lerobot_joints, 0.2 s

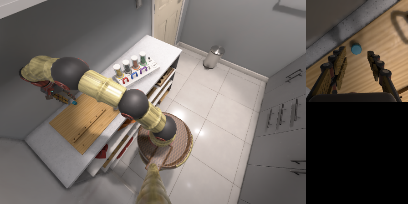R joints -14 38 19 60 0 64 48, 747 174 84, -2 -1 -100, -56 -83 2, 46. Torso joints 174. Base. Camera 16 142 795, 25 -38 -89, -83 -55 1
{"j1.pos": -13.7, "j2.pos": 37.9, "j3.pos": 19.4, "j4.pos": 59.7, "j5.pos": -0.4, "j6.pos": 63.7, "j7.pos": 47.7, "grip.pos": 35, "t1.pos": 173.7, "forward.pos": 0.0, "left.pos": 0.0, "turn_left.pos": 0.0}

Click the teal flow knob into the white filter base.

{"j1.pos": -13.7, "j2.pos": 37.8, "j3.pos": 19.9, "j4.pos": 60.1, "j5.pos": -0.3, "j6.pos": 62.6, "j7.pos": 47.7, "grip.pos": 35, "t1.pos": 173.7, "forward.pos": 0.0, "left.pos": -0.1, "turn_left.pos": 0.0}
